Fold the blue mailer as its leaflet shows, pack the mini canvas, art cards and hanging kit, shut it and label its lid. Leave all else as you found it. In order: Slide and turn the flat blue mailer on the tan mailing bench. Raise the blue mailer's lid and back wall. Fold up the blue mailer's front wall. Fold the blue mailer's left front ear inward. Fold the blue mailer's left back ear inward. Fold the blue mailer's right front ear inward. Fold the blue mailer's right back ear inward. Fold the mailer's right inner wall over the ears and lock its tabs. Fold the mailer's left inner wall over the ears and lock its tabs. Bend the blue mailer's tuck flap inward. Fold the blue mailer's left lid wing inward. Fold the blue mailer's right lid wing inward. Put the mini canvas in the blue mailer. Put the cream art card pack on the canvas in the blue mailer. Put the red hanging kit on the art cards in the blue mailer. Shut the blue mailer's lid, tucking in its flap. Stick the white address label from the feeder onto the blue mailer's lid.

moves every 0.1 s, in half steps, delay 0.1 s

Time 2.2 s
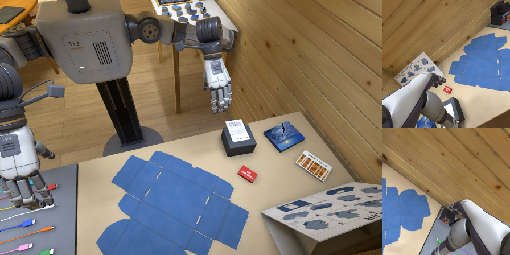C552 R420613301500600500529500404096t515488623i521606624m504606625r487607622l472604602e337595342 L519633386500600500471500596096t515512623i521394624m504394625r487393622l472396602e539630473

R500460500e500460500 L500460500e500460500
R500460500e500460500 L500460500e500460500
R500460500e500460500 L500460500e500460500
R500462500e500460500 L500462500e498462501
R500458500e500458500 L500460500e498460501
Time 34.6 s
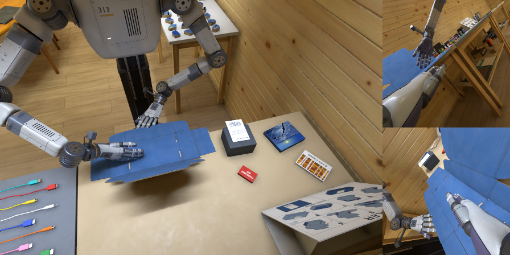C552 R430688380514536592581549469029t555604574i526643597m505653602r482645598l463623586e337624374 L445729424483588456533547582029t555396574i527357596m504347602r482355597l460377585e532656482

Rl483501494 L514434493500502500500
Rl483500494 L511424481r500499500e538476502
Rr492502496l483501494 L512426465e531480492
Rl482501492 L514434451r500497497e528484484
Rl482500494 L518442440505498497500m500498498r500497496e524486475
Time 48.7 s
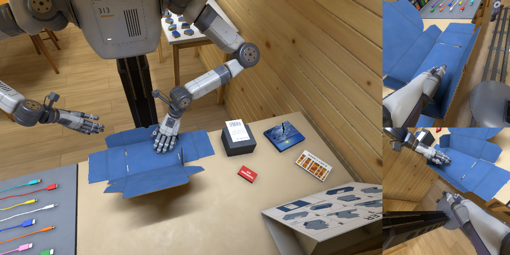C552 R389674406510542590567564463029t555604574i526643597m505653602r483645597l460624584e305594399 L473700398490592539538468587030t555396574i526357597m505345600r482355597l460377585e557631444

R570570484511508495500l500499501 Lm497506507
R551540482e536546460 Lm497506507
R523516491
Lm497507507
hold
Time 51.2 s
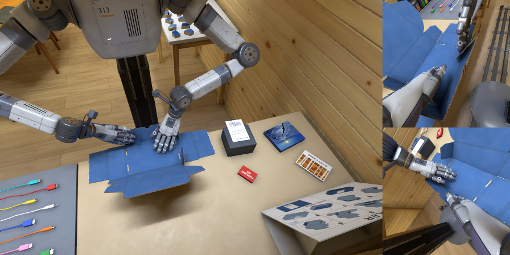C552 R423681397512537592568565465029t555604574i528642599m504654602r483645597l460623585e326614377 L473700398490592538538468587029t555396574i526357597m504347602r483355597l460377585e557631445

R450480433i499500499
R434484418497500499500i500500499
R433492419495500498500i500504495
R445492418493502499500
R462484412492506502500 Lm498507507
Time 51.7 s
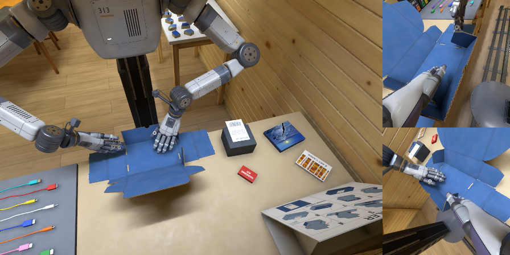C552 R411678382513539591568563463027t555604574i526639603m505653602r483645597l460623585e321609380 L473700398490592538538468587029t555396574i526357597m504347602r483355597l460377585e557631445

R478470404495508509500e510478480
R490460401500510513500
R498454399503512516500 Lm498507508
R500462402503514516500
R506488402502510514500
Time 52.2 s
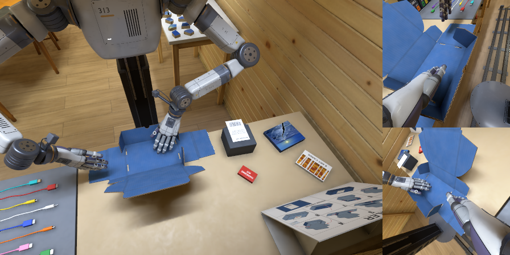C552 R405671359517542589560567457028t555604574i526641601m505653602r483645597l460623585e324604376 L473700398490592538538468587029t555396574i526357597m504347602r483355597l460377585e557631445

R514520405502506508500
R524550415502502504500 Lm498507507
R531568439
R537572489502502499500e549534481
R539566535505508497500 Lm498507507
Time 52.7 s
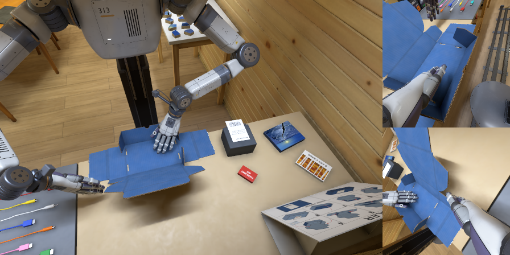C552 R409676338519542589553572455028t555604574i526641600m505653602r483645597l460623585e339610366 L473700398490592538538468587029t555396574i526357597m504347602r483355597l460377585e557631445

R529550557513516494500
R515528555516522492500
R494498552513516494500
R478480557r496499501
R478468557r496499502
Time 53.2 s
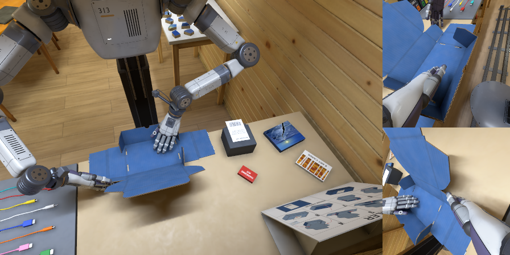C552 R415685348531534589552573455028t555604574i526641600m505653602r486646596l460623585e336615369 L473700398490592538538468587029t555396574i526357597m504347602r483355597l460377585e557631445

R488464554i501503496r498500501
R503468552499498498500i501503495r499500500
R516474548496494495500
R532484544489488492500i502502496e496490500
R544492537483480488500i502502496r501499500
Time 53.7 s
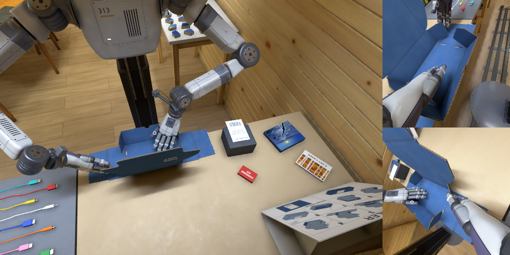C552 R414677361530533589553572455029t555604574i525643598m505653602r482643600l460623585e326610375 L473700398490592538538468587029t555396574i526357597m504347602r483355597l460377585e557631445

R552504522478476486500i502502495r501499500
R553514510476478487500i503501495r500503496
R556524497480482490500i503500497
R555530489485488492500i502499498
R547530482i501500500
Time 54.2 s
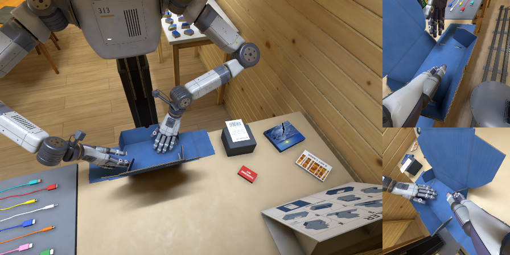C552 R425679366519546587567559454029t555604574i527644594m505653602r483641602l460623585e332613372 L473700398490592538538468587029t555396574i526357597m504347602r483355597l460377585e557631445

R535526481i499499503
R520516486500500500500i499500502
R499502498i498498504m500501499
R463478511505504502500
R434464520509508505500i499499502
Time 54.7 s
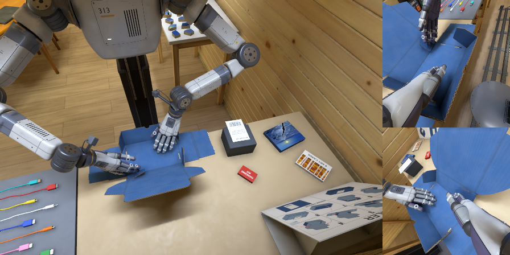C552 R432684364518548586569556454029t555604574i527643596m505653603r483642602l460623585e339617369 L473700398490592538538468587029t555396574i526357597m504347602r483355597l460377585e557631445

R425468520513512509500i500501500m500501499
R433482517513512509500m500500499
R441500521497498504500m500499500e457472527
R445514529479484499500
R441524535470476497500
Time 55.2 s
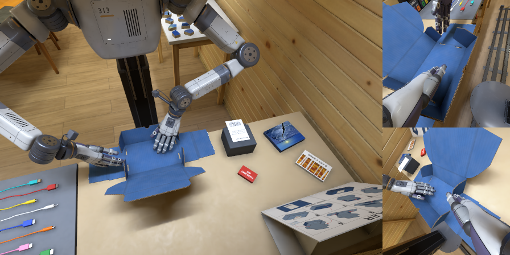C552 R416678369521544587563562453029t555604574i526643597m504653602r483642602l460623585e325610376 L473700398490592538538468587029t555396574i526357597m504347602r483355597l460377585e557631445

R445524533471478496500
R463516520480486496500
hold
hold
hold
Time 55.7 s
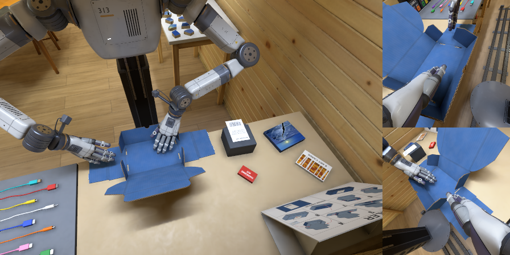C552 R406683375511560579571551452029t555604574i526643597m504653602r483642602l460623585e318606383 L473700398490592538538468587029t555396574i526357597m504347602r483355597l460377585e557631445

R497502504504500498500
R474502524510506489500
R448500545518510478500
R435498558525514473500
R432498561526514470500
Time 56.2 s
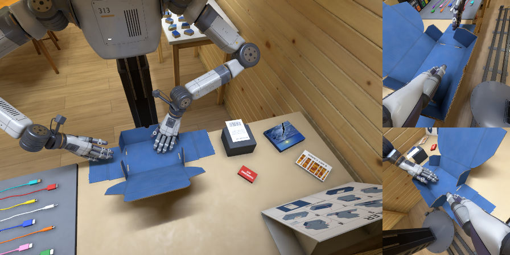C552 R401683379517554583574549453029t555604574i526643597m504653602r483642602l460623585e314605388 L473700398490592538538468587029t555396574i526357597m505347602r483355597l460377585e557631445

R434500561526514470500
R437504559526514470500
R447524552526516472500
R459550540524514475500
R477582522521512479500
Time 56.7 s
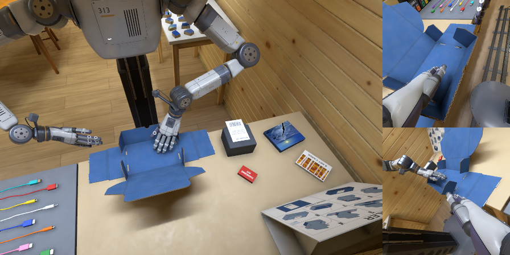C552 R386683394539528588579539453029t555604574i527643597m504653602r483642602l460623585e307602399 L473700398490592538538468587029t555396574i526357597m504347602r483355597l460377585e557631445

R492606506521510483500e543610497
R500618500520510486500e555628509
R503618496518510487500e567634524
R506598484513508489500e571618524
R509572467510506493500e571594515
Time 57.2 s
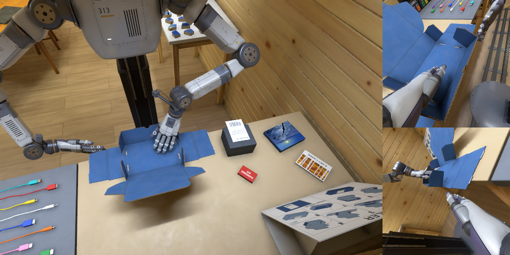C552 R384707397550505586580535452029t555604574i527643597m504653602r483642602l460623585e318628401 L473700398490592538538468587029t555396574i526357597m504347602r483355597l460377585e557631445

R514540447505504497500e563564501
R515510439e544536495
R512472456e498502505
R507440481e458474522
R505422497e440460533
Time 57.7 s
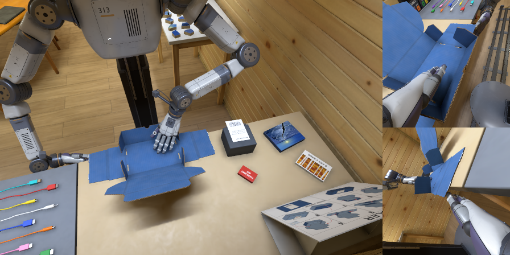C552 R387714386553499585580535451029t555604574i527643597m504653602r483642602l460623585e329643402 L473700398490592538538468587029t555396574i526357597m505347602r483355597l460377585e557631445

R507418501497500499500e447456528
R514424502494496496500e456456514 Lm498507508
R520432506490494494500t501500500
R532438507488492493500
R539446508486492493500t503499500 Lm498506507
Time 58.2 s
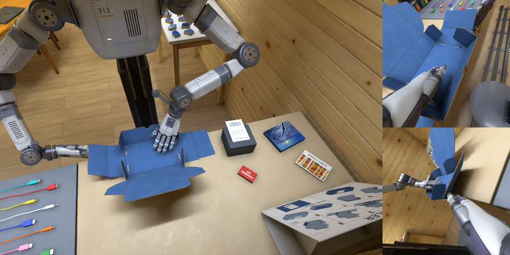C552 R390696387551502586581532451028t553605574i527643597m504653602r483642602l460623585e317632407 L473700398490592538538468587029t555396574i526357597m504346602r483355597l460377585e557631445

R547454511485492492500
R552462515485492492500i501501499 Lm498505506
R552476515489494492500 Lm498506507
R544488514494496492500i503501499
R528496509t499500500 Lm498507507
